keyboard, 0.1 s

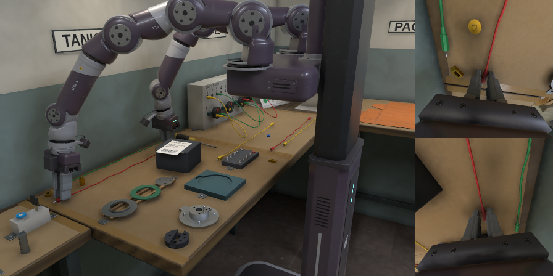R -156 449 1244, 9 98 15, -84 -1 54, 18. L -412 450 853, -9 98 -15, 84 0 -54, 18. Base. Camera 468, -1 32 95, 100 2 0

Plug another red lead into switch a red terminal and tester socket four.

R> f2 L> f2
